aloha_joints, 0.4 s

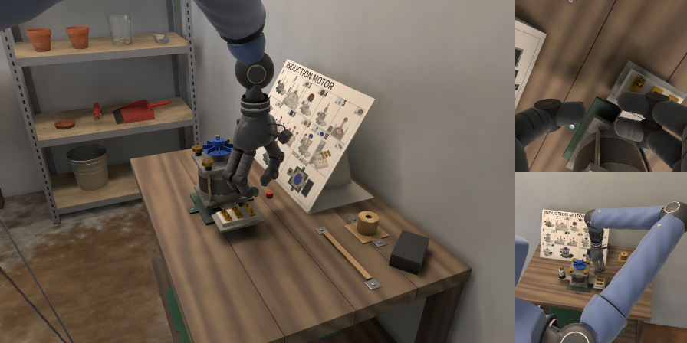R joints 118 28 -124 110 -65 15 -42, 730 -135 81, 1 -3 -100, -86 -51 0, 31, tips 0 -28 159, 15 26 161, -15 26 161. Torso joints 625. Base. Camera 481 -882 542, 28 84 -47, 95 -31 0
[2.060, 0.488, -2.163, 1.919, -1.129, 0.263, -0.737, 0.20, 0.000, -0.028, 0.159, 0.015, 0.026, 0.161, -0.015, 0.026, 0.161, 0.625, 0.000, 0.000, 0.000]

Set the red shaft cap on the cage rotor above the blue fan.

[2.016, 0.355, -2.207, 1.735, -1.048, 0.331, -1.167, 0.20, 0.000, -0.028, 0.159, 0.015, 0.026, 0.160, -0.015, 0.026, 0.160, 0.625, 0.000, 0.000, 0.000]
